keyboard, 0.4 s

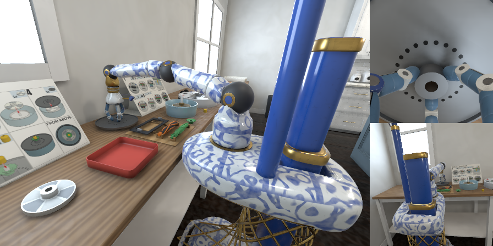R -372 328 883, 1 100 -1, -39 0 -92, 33, tips 0 -25 146, 22 12 146, -20 12 146. Base. Camera 360, 1 36 93, 100 -4 0

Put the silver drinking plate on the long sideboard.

> f6 x3 thumb 0 -20 8 index 24 15 14 middle -23 12 13
